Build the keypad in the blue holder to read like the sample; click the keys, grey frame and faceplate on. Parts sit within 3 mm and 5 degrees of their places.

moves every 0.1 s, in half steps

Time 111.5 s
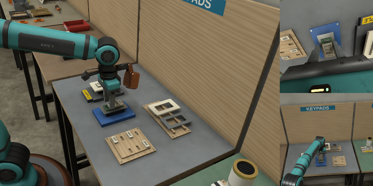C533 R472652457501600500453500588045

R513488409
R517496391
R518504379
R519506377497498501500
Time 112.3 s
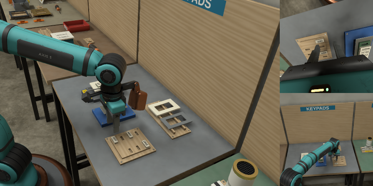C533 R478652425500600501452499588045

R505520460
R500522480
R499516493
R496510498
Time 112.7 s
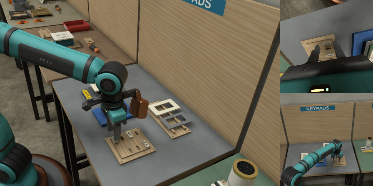C533 R479656418500600500452500588045

R497504501
hold
hold
R498498499
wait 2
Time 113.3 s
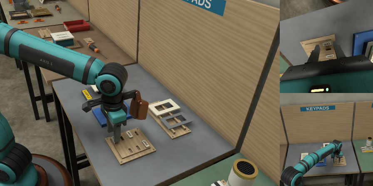C533 R480657418500600500452500588045

R497508501
R497518501
R497524501
R498524499
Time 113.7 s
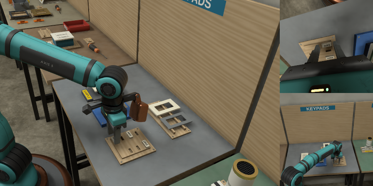C533 R480660418500600500452500588045

R496518498
R496512498
hold
R497500501
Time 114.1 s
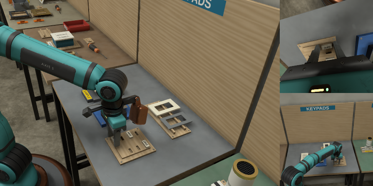C533 R479663418500600500452500588045

hold
R497498501500500500478
hold
hold
hold
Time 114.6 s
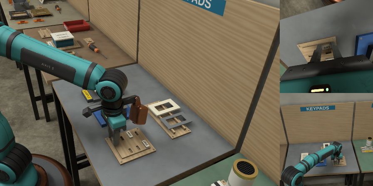C533 R479663418500600500452500588033

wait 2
R498482499
R497466501
R497440507
R493424521
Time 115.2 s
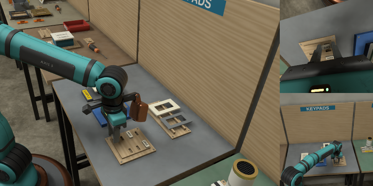C533 R479660418500600500452500588033

R484422554
R473434589
R466458618
R462478630
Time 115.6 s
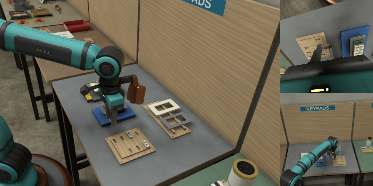C533 R476647430500600499452501588033

R463494628
R466500618
R470504599
R475510579
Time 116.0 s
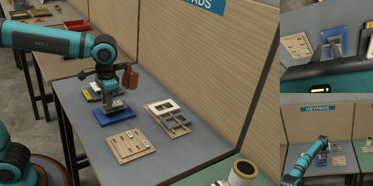C533 R471647450500600499452501588033

R484514550
R490518526
R496516509
R499512502
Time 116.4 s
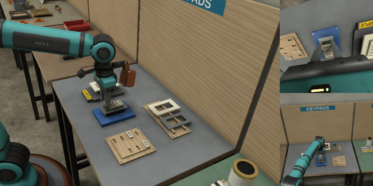C533 R469650456500600500452500588033

R498506499
hold
R498500499
hold
hold
